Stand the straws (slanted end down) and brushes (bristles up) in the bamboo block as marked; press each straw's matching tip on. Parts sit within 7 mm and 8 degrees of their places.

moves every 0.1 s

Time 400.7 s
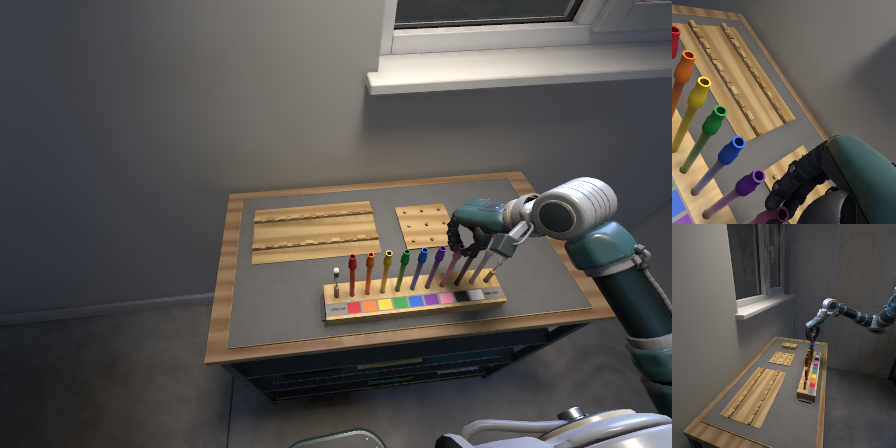C553 R564620332500600498446501584005t515536624i524555625m506556625r490541564l479539557e610600244 E490552

Rt500506498m500497498r500500497l501501497
hold
Ri499496498r500500497
Rr499500497l500500498
hold
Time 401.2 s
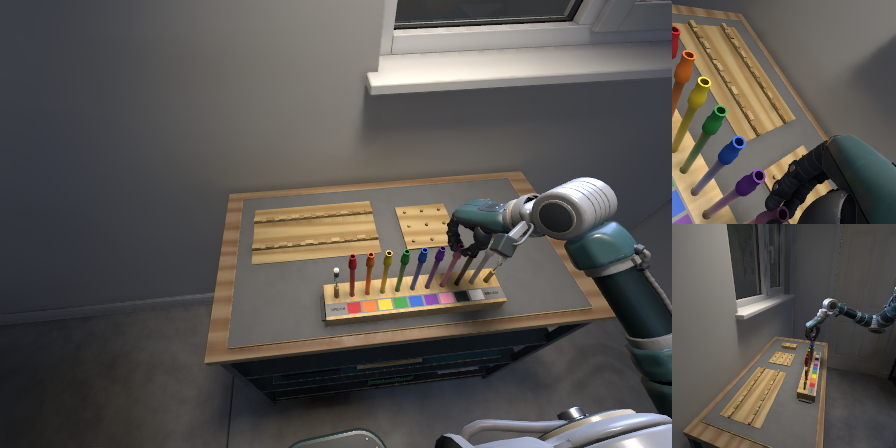C553 R564620332500600498446501584005t515535624i524554625m507556625r491541560l479540554e610600244 E490552

Rr500501497l500501498
hold
hold
R498499498500497500500r499501499l500501499
R498499498500495500500
R498500498
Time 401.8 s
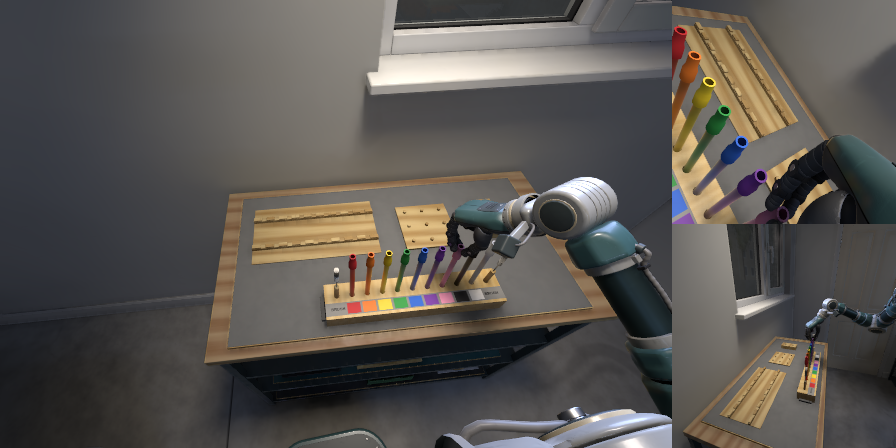C553 R564620332500600498443502582005t515535624i524555625m507556625r490542557l479542551e610599244 E490552

hold
hold
R499499499
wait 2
R499500499t500503499i500499500m500498500
Rt500499500i500499500m500499500
R499500499500499500500i500501500m500501500
Rt500499500i500502500m500502500
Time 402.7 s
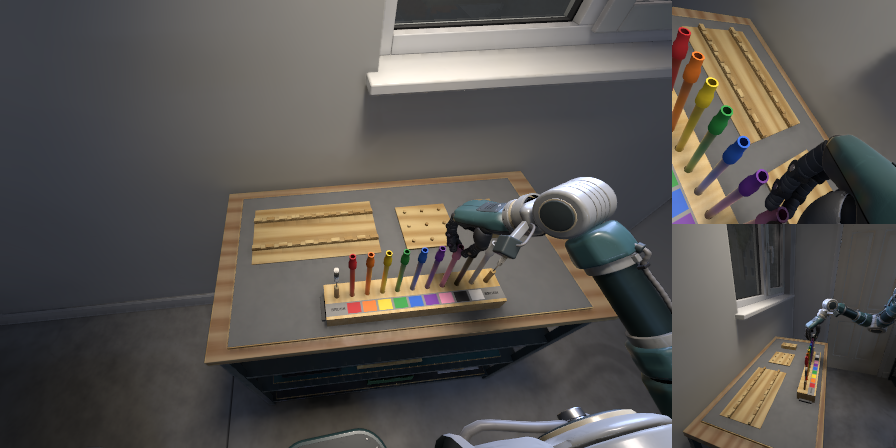C553 R564620332500600498442501582007t515534624i524555625m507556625r490542557l478542551e610599244 E490552

R498500500t500498500i500503500m500503500
R498500500t500497500i500503500m500503500
hold
Rt500499500i500504500m500503500r500500502l500499501
Rr500500504l501497503
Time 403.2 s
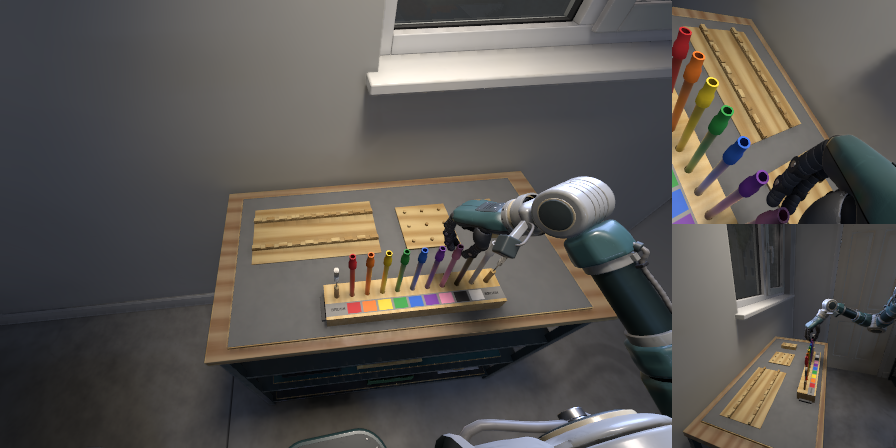C553 R564621332500600498442502581014t515531624i524559625m507561625r490542557l478541551e610599245 E490552

Ri500503500r500499503l501498505
R499498499t500499500i500503500m500502500r500498506l500499503
R499489499502500501500m500502500r500499505l500500502
R496480498503500502500i500502500r500499505l500500502
R480481496503501501500r500500502
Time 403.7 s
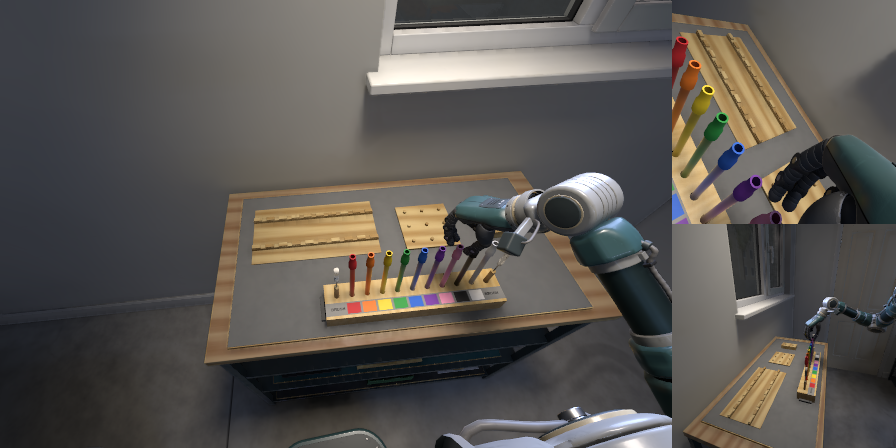C553 R563616332499600500442499581018t515530624i524564625m507564625r490540565l478539556e610599245 E490552

R463487494501502500500r500500501l501500502e496503515
R451494493500503500500e492506522
R447498494499503499500t500499500l500500502e488508528
R446500493499503499500l500500502e483511532
R447500493499503500500e476515533
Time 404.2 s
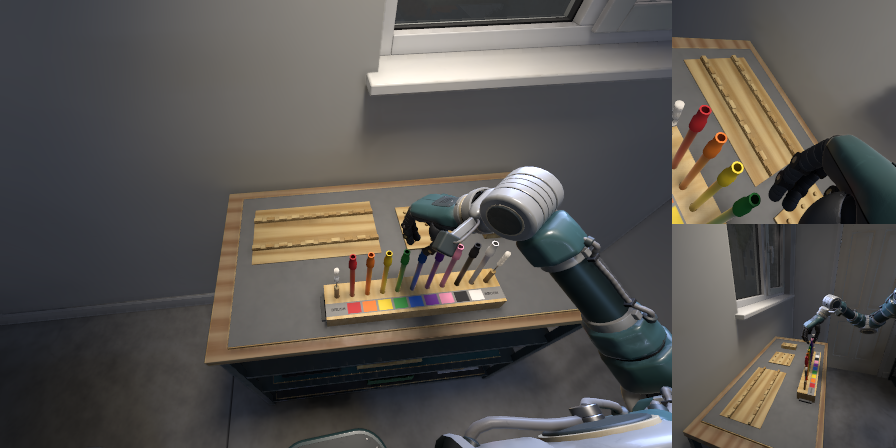C553 R539613329499600500446500584019t515530624i524564625m507564625r490540566l478539559e605602258 E490552

R450500493499502500500
R455501494499502499500
R468507495
R481513496500501500500
R492515497
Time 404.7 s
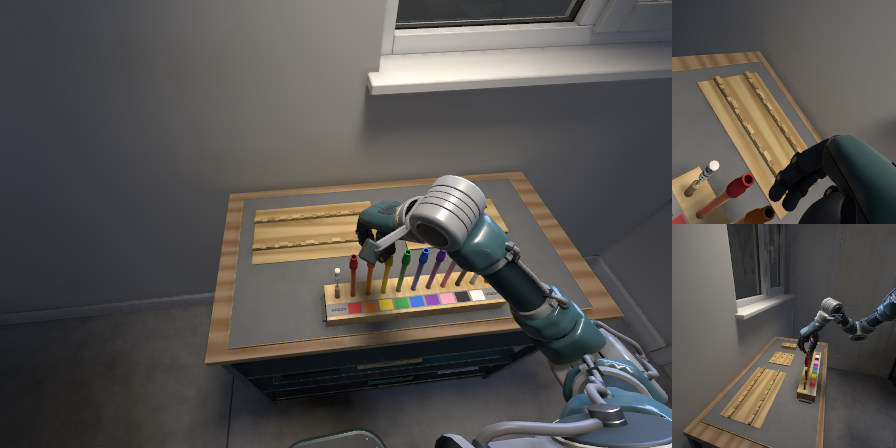C553 R519616327500600498448501586020t515529624i524564625m507564625r490540566l478539560e593610269 E490552

R498514498
R499508499
R499503499
hold
hold
Rt500502500i500498500m500498500
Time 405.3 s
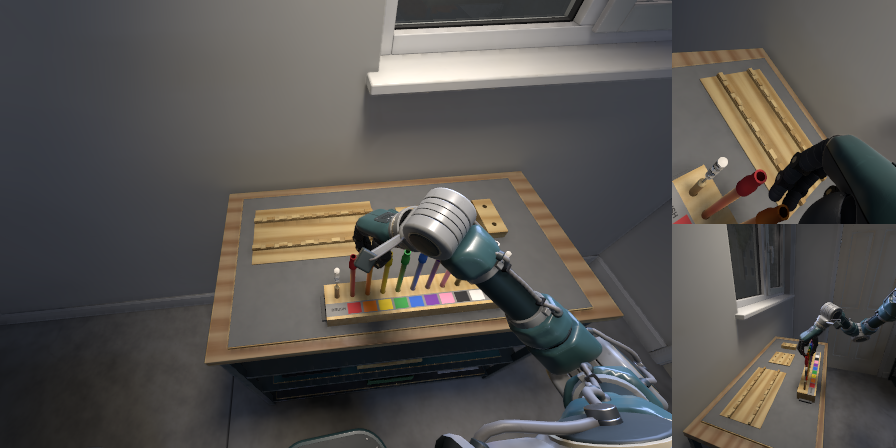C553 R519620327500600498448501586020t515529624i524564625m507564625r490540566l478539560e593611267 E490552

Rt500504500i500496500m500495500
Ri500496500
Rt500503500i500495500m500495500
Rt500503500i500495500m500495500
Rt500503500i500495500m500495500
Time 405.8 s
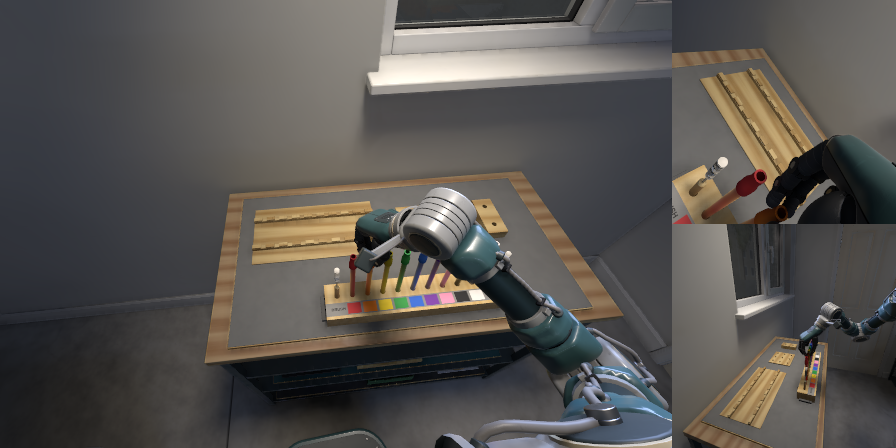C553 R519620327500600498448501586008t515534624i524557625m507557625r490540566l478539560e593611267 E490552

Rt500503500i500495500m500495500
Rt500501500i500499500m500499500
Rt501505499i499498499m499498499l501500499
Rt501510497i499496498m499497498r500500497l501500497
Rt501513496i498495498m499495497
Rt501511496i499494498r500500497l501500497
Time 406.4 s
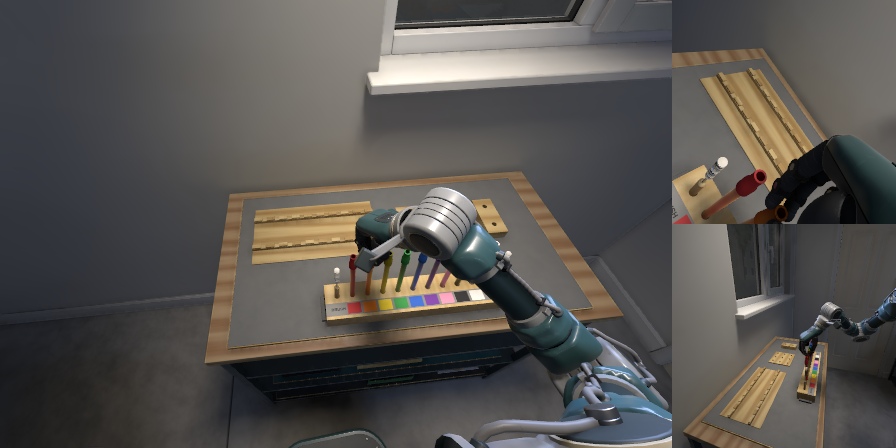C553 R519620327500600498448501586004t515536624i524556626m506554625r490540564l479539557e593611267 E490552

Rt501511497i498493498m500495498r500500497l501500497
hold
Ri498492497r500500497l500500498
Rt501511496r500501497l500500498
hold
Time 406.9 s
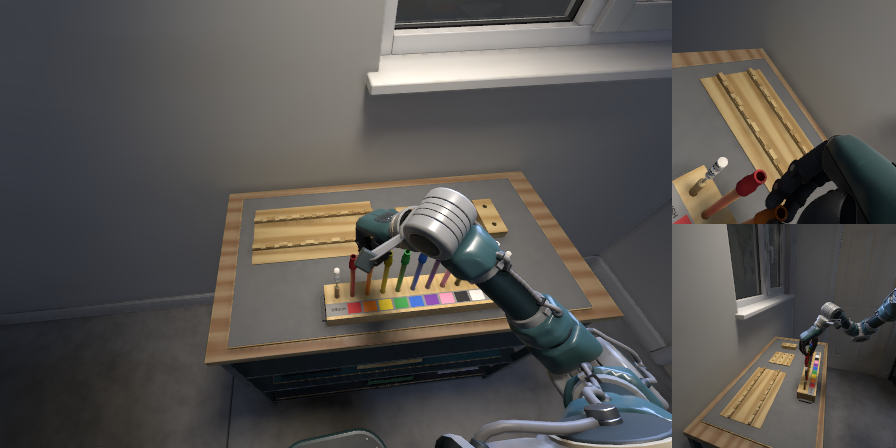C553 R519620327500600498448501586004t515536624i524556626m506554625r490540559l479539554e593611267 E490552

Rr500501498l500501498
hold
hold
R499500499500498500500r500501499l500501499
R498500499500496500500
hold
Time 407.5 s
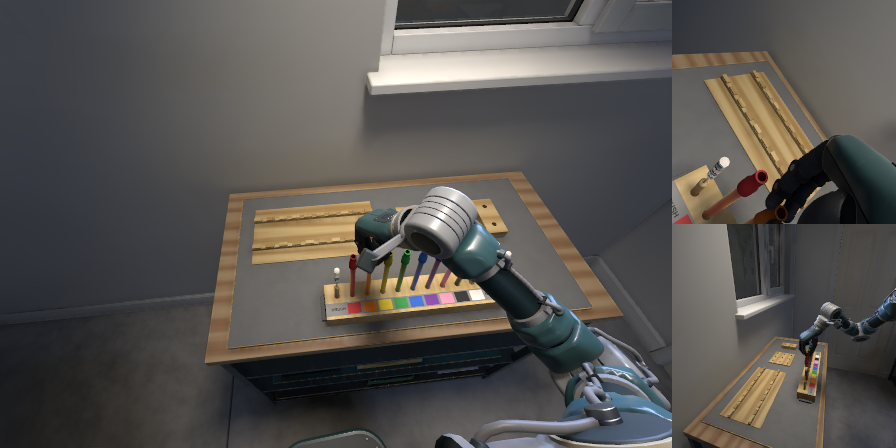C553 R518620327500600498445501584004t515536624i524555625m506553625r490542557l478541551e593610267 E490552

Rr499501499l500501499
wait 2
Rt500506498i499497499m500498499
R499501499t500501500i500499500m500499500r501500500l500499500
Rt500499500i500501500m500501500
Rt500498500i500502500m500502500
Rt500498500i500503500m500503500
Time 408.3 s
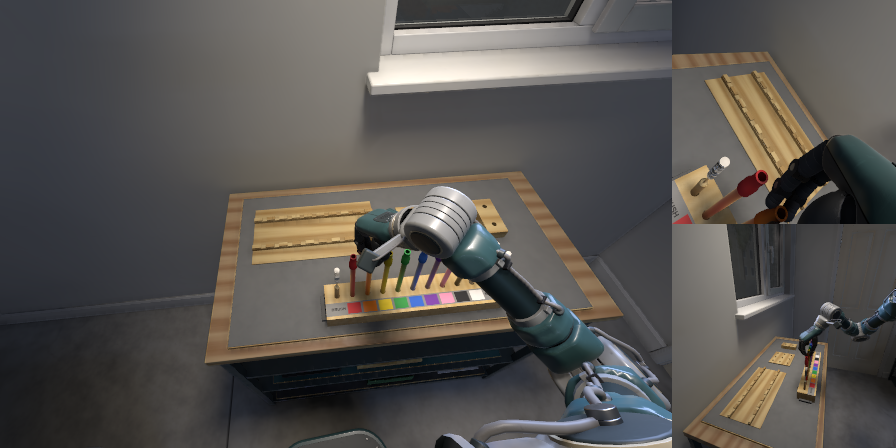C553 R519620327500600498445501584007t515534624i524557626m506554625r491542556l478541551e593610268 E490552

R498500500t500498500i500503500m500504500
Rt500497500i500503500m500504500
Rt500499500i500504500m500505500r500499504l501500503
Rm500504500l501499503
Rr499498507l501498506
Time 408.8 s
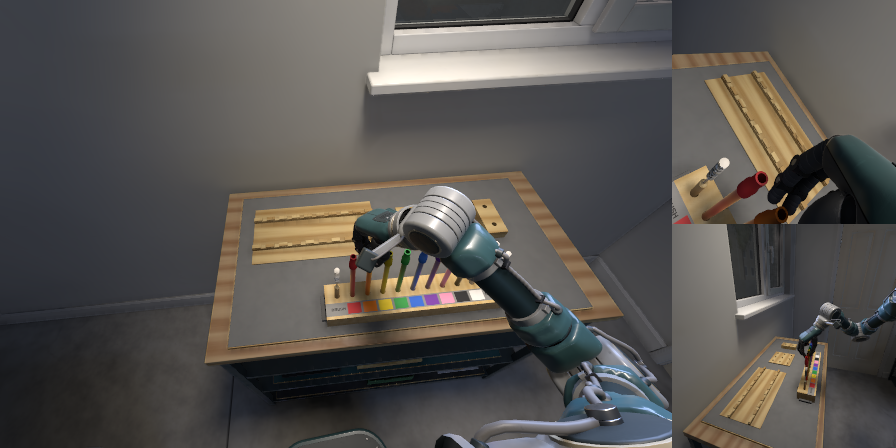C553 R518620327500600498445501584015t515531624i524562626m506561625r491541559l478541553e593610268 E490552

R499498499l500499504
R499491499501500501500r500499504
R499484498502500502500r500500502l500500502
R500482498502500502500r500500502
R500485499502500501500l501500502
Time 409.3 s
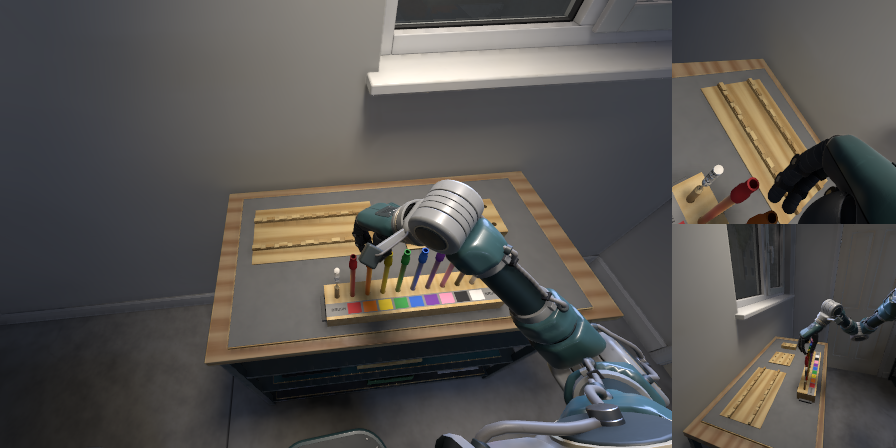C553 R518615327497600500445498584016t515531624i524563626m506562625r490540565l478539558e593609269 E490552

R499491499
hold
Rl500500501
hold
R500499500t500497500i500502499m500503500
R506496504t500491500i500508499m500509500
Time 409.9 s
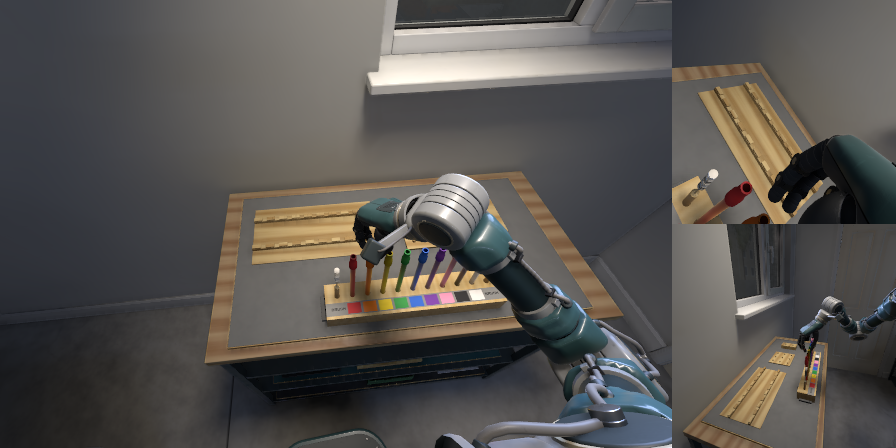C553 R519613328497600501445497584019t515530624i524564625m506563625r490540566l479539560e593609270 E490552

R513492510501499500500t500486500i500513500m500514500
R521488516500497500500i500511500
R526484520500497501500
R529482521500497500500
R529482521501497500500
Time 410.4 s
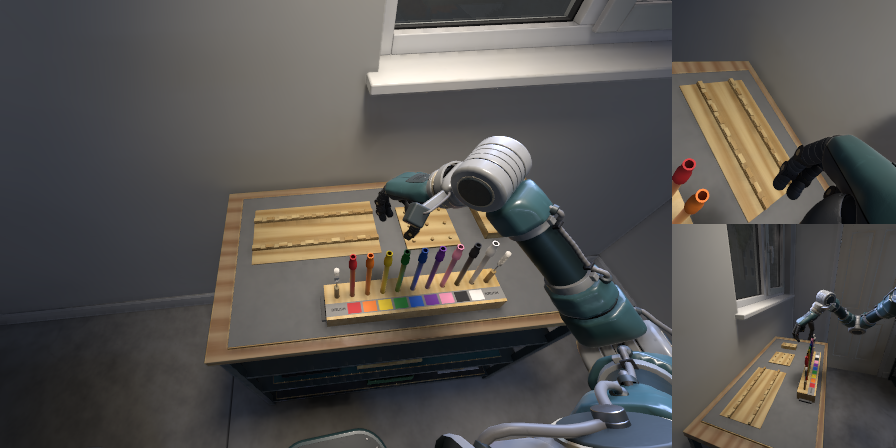C553 R530606336497600501442497581044t515517624i524576625m506576625r490540566l479539560e600602271 E490552

R528483522501497500500e509487504
R528483522500497500500e507488505
R526484520500497500500e506488506
R523486517
R517490512500498499500
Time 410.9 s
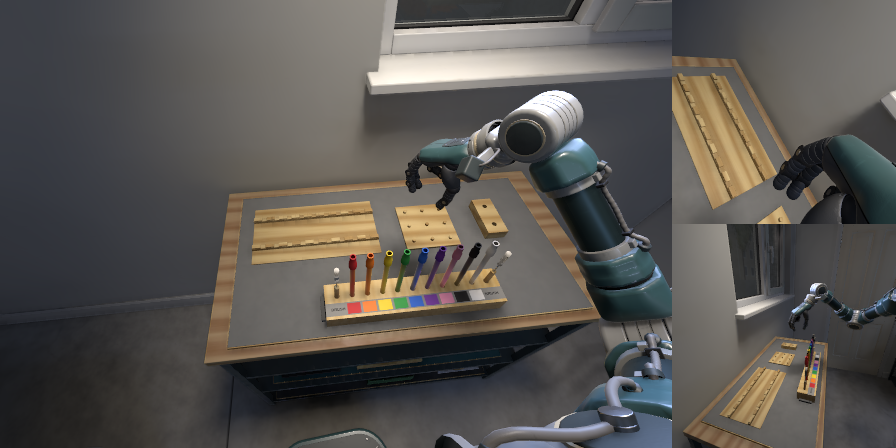C553 R545598348496600502438496578044t515517624i524576625m506576625r490540566l479539560e603595274 E490552

R512492508
R505496504
R501498501
hold
hold
R491504492500501500500t500506500i500495500m500495500
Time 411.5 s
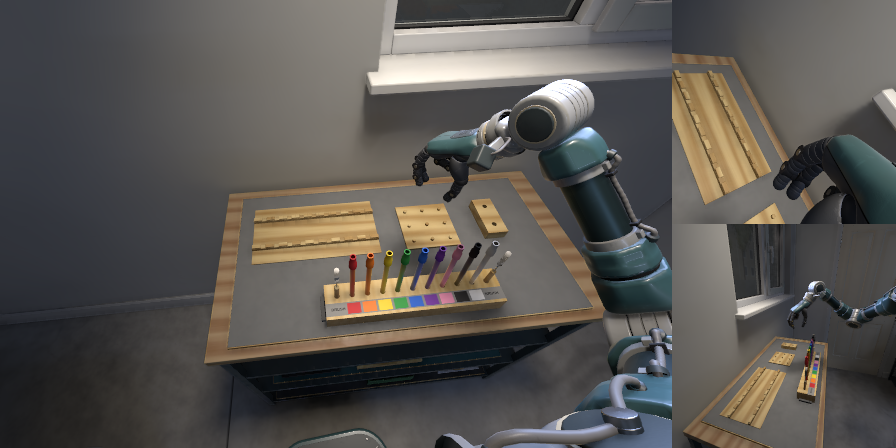C553 R548596351497600502437497577044t515517624i524576625m506576625r490540566l479539560e604593275 E490552

R481509485500502500500t500512500i500490500m500490500
R471515476500504499500i500489500m500489500
R464518471499505499500t501503500i499500500m500499500
R461521468499505499500t501507498i499498499m500498499r500501498l500500498
R460521468499505498500t500502500i500497500m500498500r500500501l501500500
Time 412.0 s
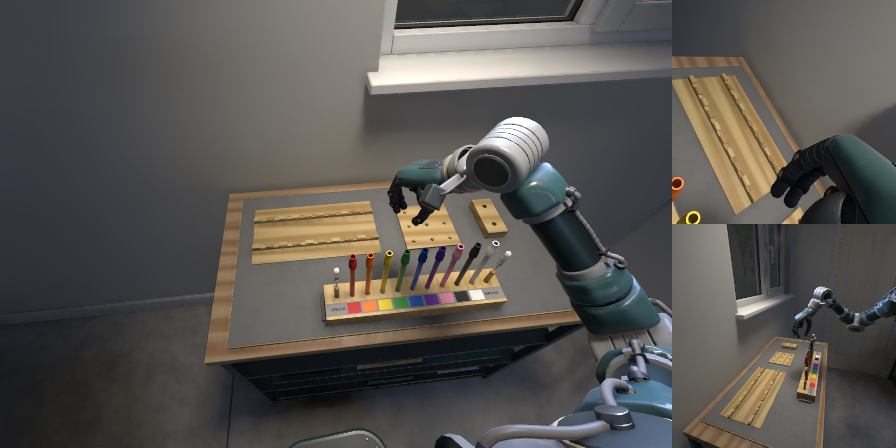C553 R536603340498600501442498581026t515527624i523568625m506568625r490540566l479539560e601600273 E490552

R462521469499505498500t500502500i500498500m500497500r500501500e482521498
R466519472499504499500t500504499i500497500m500497499r500500498l500500499
R475520480499503500500t500500501i500499501m500499501r500500501l500500501
R485520488t500502500i500499500m500499500r500500501l500499500
R494519494t500497501m500500501l500500501
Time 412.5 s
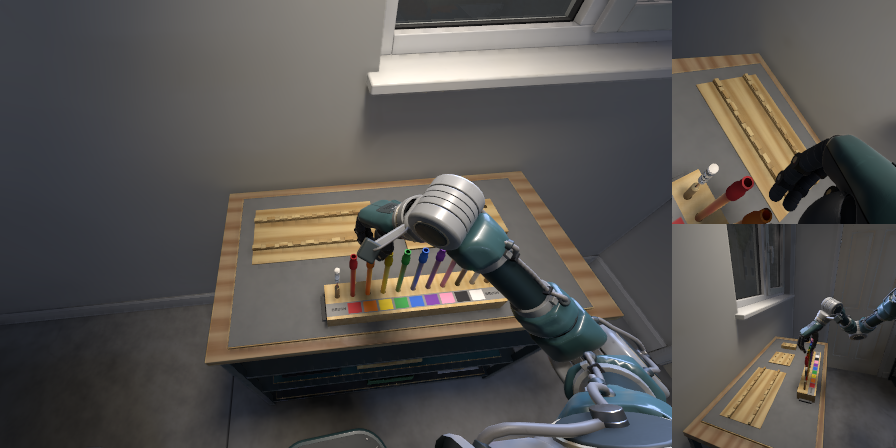C553 R519616327500600499448501585018t515531624i523564625m506564625r490540566l479539559e593609270 E490552

R498515497t500498500
R499509499
hold
R499500499i500500501
hold
Rt500502500i500499500m500497500
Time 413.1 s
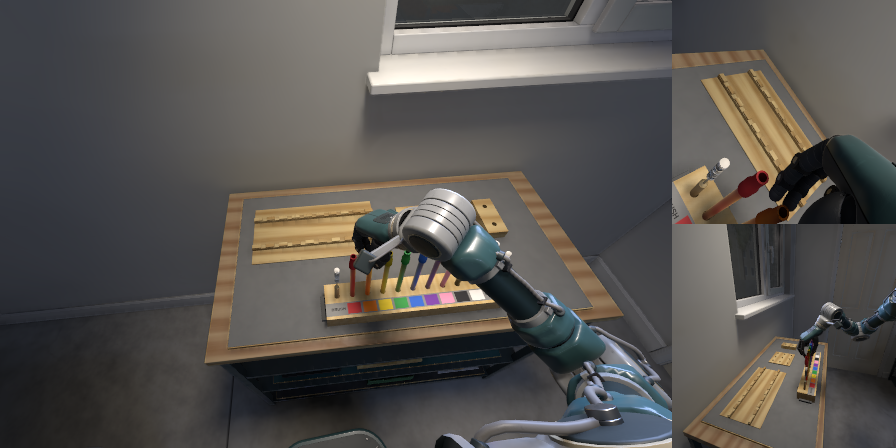C553 R518620327500600499448501585020t515529624i523564626m506564625r490540566l478539560e594610268 E490552

Rt500504500i500494500m500495500
Rt500504500m500495500
Rt500504500i500495500m500495500
Rt500504500i500494500m500495500
Ri500494500m500495500
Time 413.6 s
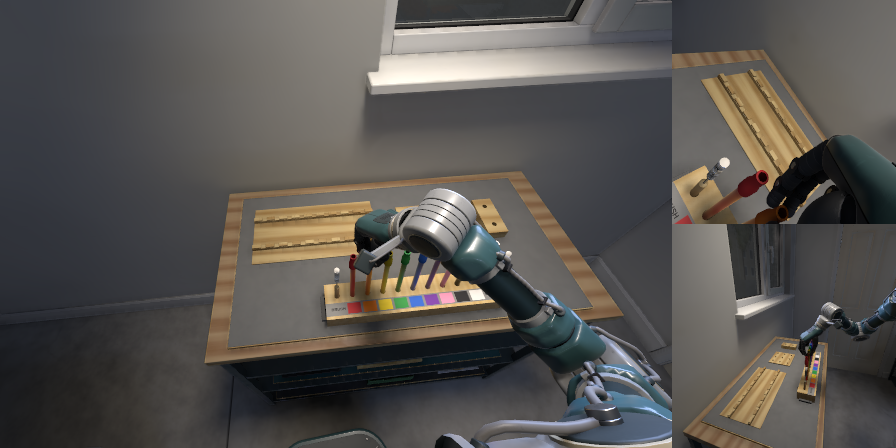C553 R518620327500600499448501585008t515534624i523558626m506557626r490540566l478539560e594610268 E490552

Rt500499500i500494500m500494500
Rt500504499i500498499m500499499
Rt501510497i499497498m500498498r500500498l501500498
Rt501515495i499497497m500497497r500500497
Ri499495498r500500497l501500497
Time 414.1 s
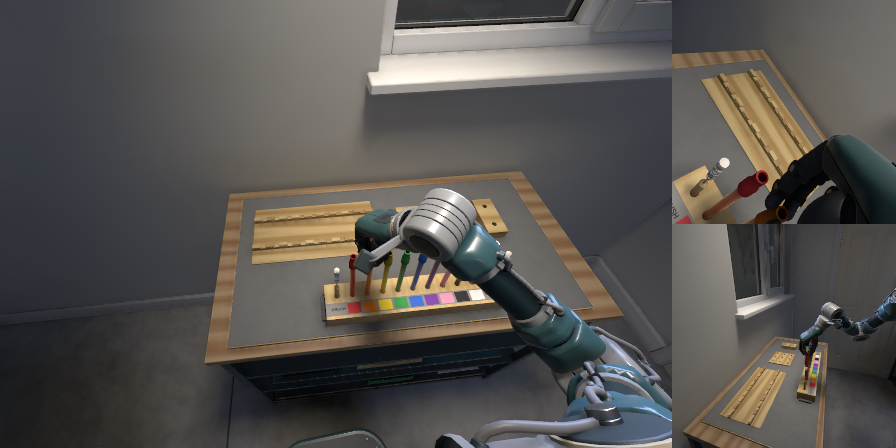C553 R518620327500600499448501585005t515536624i524556626m506556625r490540564l479539558e594610268 E490552

Rt501512496i499493497m500494497r500500497
Rt501511497r500500497l501500497
Rt501509498i498494498r500500497
Rt501507498i498495499m499495498r500500497l500500498
Rt501508498r500500497l500500498
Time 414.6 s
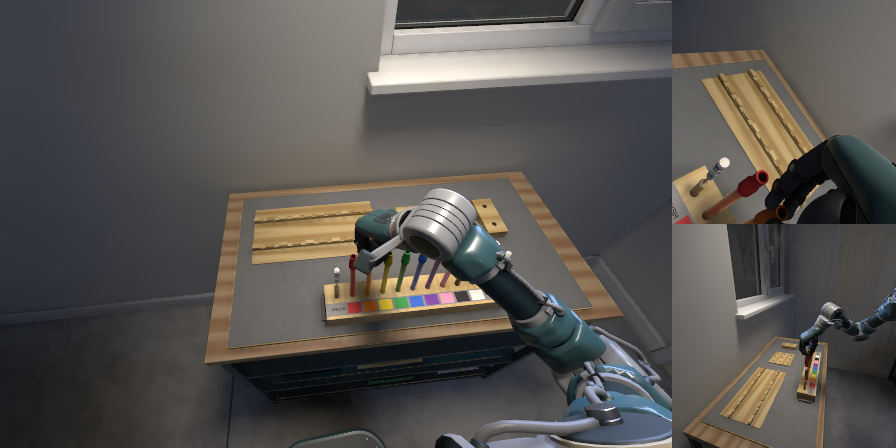C553 R518620327500600499448501585005t515536624i524556626m507556625r490540560l479539554e594610268 E490552

Rl500500498
Rm500496498r500501498l500501498
hold
R499499499501500499500
R499498498502499498500t501509497r499501499l500501499
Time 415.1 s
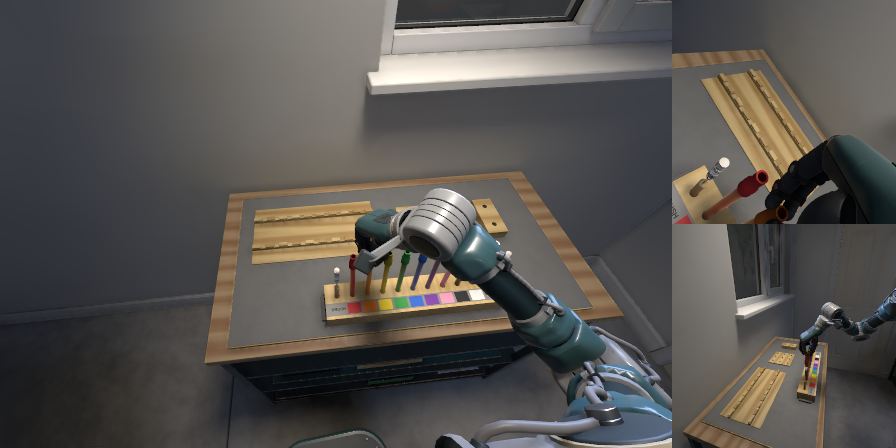C553 R518620327500600499448501585005t515536624i524555626m506555625r490541557l479540552e594610268 E490552

R498498498503497497500
R499498498503497496500r500501499l500501499
R499499498502498497500i499494498r500501499
R499501499
R499503499
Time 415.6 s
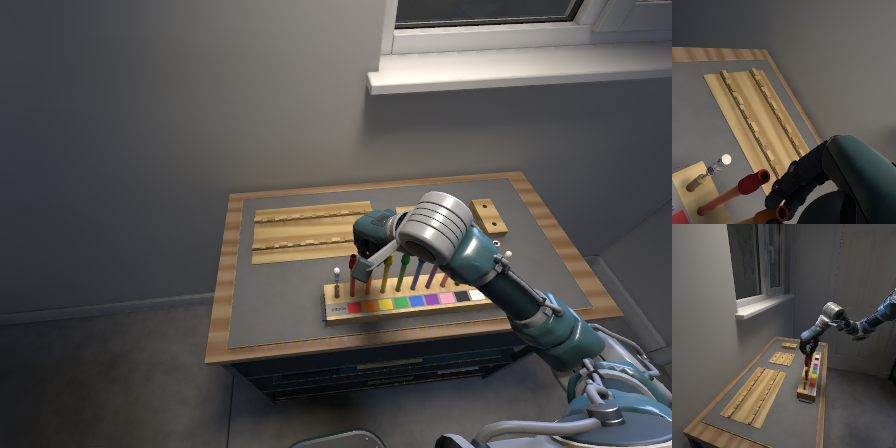C553 R518619326505600503445500583005t515536624i524555626m506555625r490542556l478541551e594609269 E490552

R499502499
Rt501510497r500501500
Rt501512496i498493497m500495498
hold
hold
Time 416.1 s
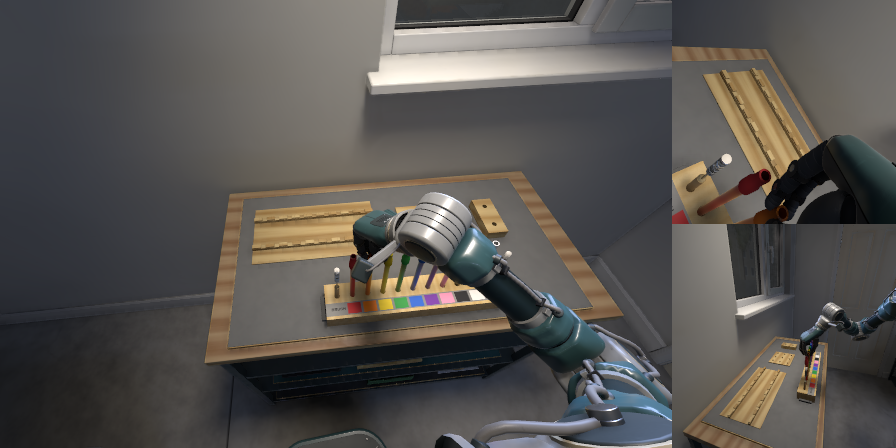C553 R518620327505600503445500583004t515536624i524555626m507555625r490543556l478541551e594609269 E490552

hold
R499501500
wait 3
Rt501506498i499497499m500497499
R499501499t500501500i500499500m500499500
Rt500499500i500501500m500501500
Rt500498500i500502500m500502500
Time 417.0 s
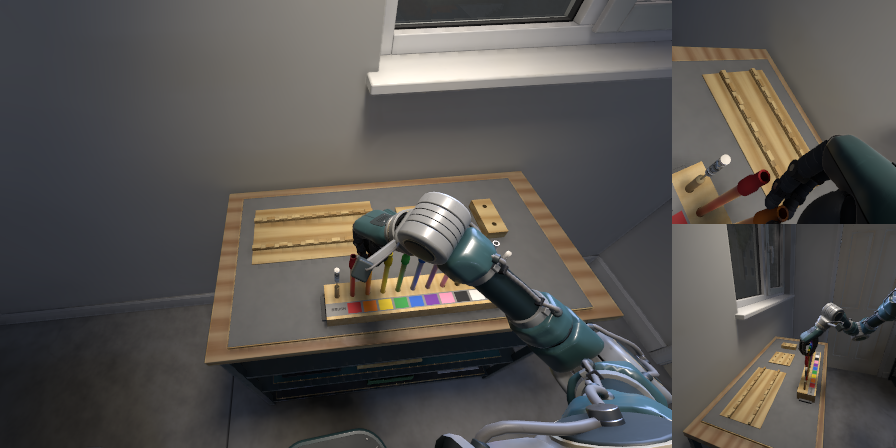C553 R518620327505600503445500583007t515534624i524556626m507556625r490543556l478541551e594609269 E490552

R499501500t500498500i500502500m500503500
Rt500498500i500503500m500503500
Rt500497500i500504500m500504500
Rt500498500i500505500m500504500r500498503l500500502
Rt500499500i500503500r500497504l500499503
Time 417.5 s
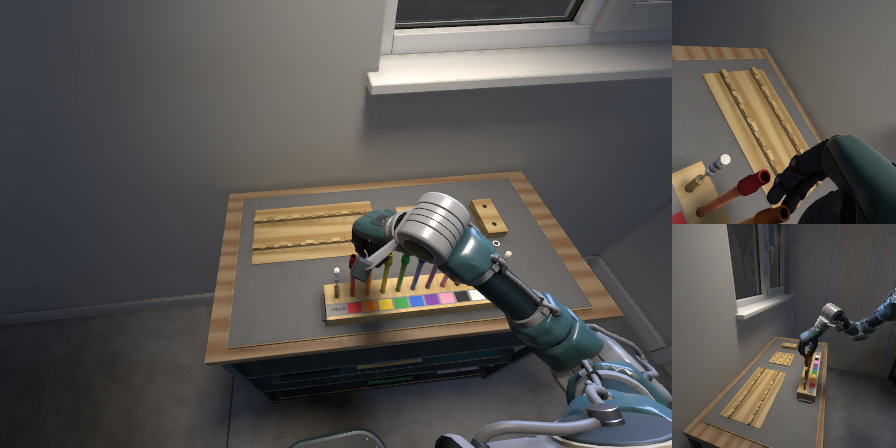C553 R518621327505600503445500583015t515531624i524561626m507561625r490543557l478541551e594609269 E490552

Rr500498506l501498506
Rr500500504
R499499499499500501500r500500503l500500503
R499498498497500503500r500500502l500500502
R500498498497500503500r500500502l500500502
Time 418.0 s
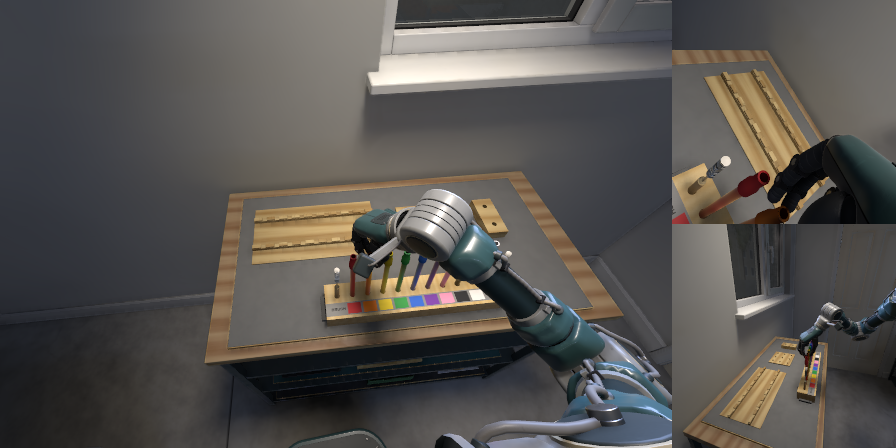C553 R518620327502600500445501583017t515531624i524562626m507562625r490540564l478540558e594609269 E490552

R500498498497500503500r500500502l501499502
Rr500500502
hold
R499500499
hold
Rt500503500i500496500m499497500
Rt500505500i500494500m499494500
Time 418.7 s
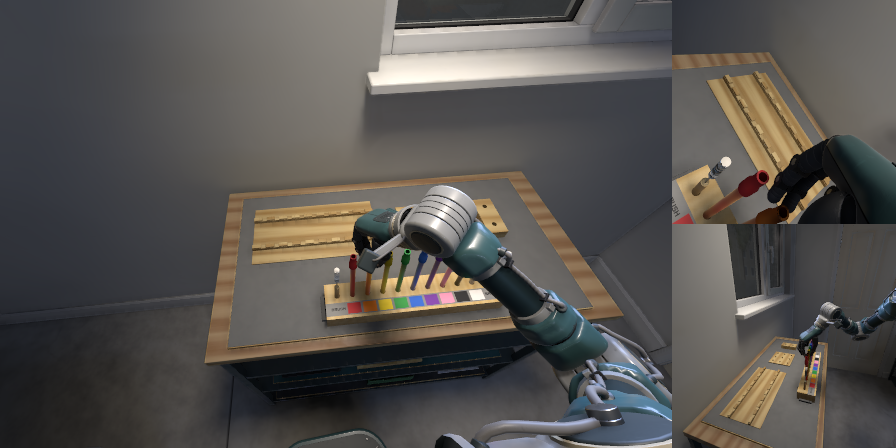C553 R518620327500600498445501583015t515531624i524562626m507562625r490540566l479539559e594609268 E490552

Ri500493500
Rt500504500i499493500m500494500
Rt500501500i499493500m500494500
Ri499497499m500499499
Rt501507498i499497498m500499498r500500499
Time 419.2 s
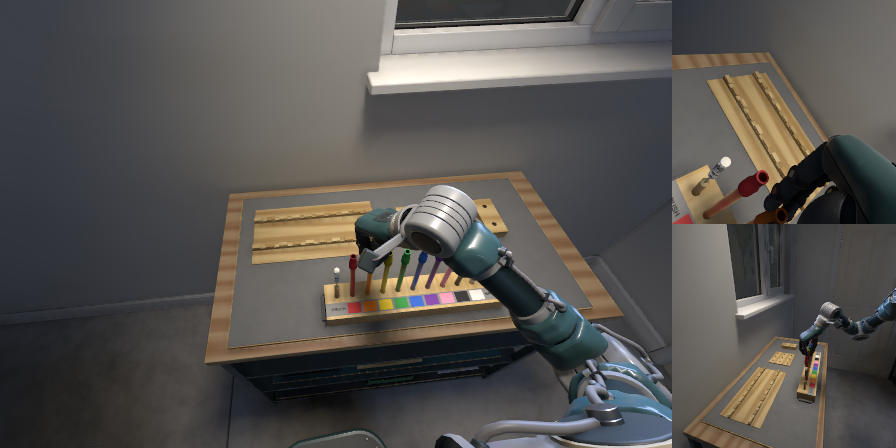C553 R518620327500600498445501583006t515533625i524554627m506554626r490540566l479539559e594609268 E490552

Rt501513496i499496498m500498498r500500497l500500498
Rt502515495i499494497m500495497
Rt502513496r500500497l501500497
Ri498492497m500494497r500500497
Rl501501497
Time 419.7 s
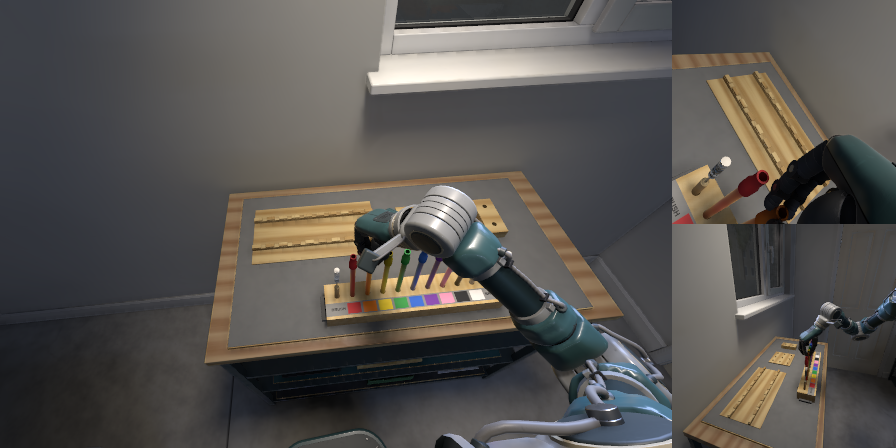C553 R518620327500600498445501583004t515536624i525555626m506556625r490540562l479539556e594609268 E490552

Rr500500497
hold
Rr500501497l500500498
hold
hold
R500500499501509499500r499501498l500501499
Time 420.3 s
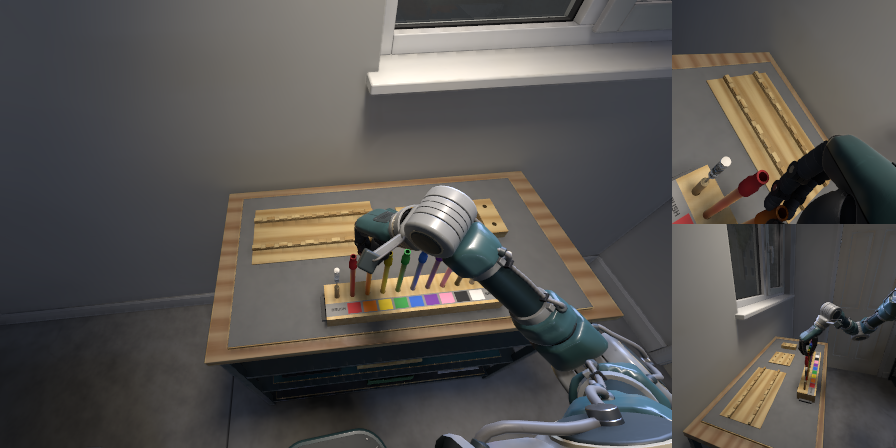C553 R518620327500600498445501583004t515536624i524555626m507556625r491541558l479540553e594609268 E490552

R500500499501516499500
R499499498500512500500
R499499498500505500500r500501499l500501499
hold
hold
R499501499t501509497i498495498m499495498
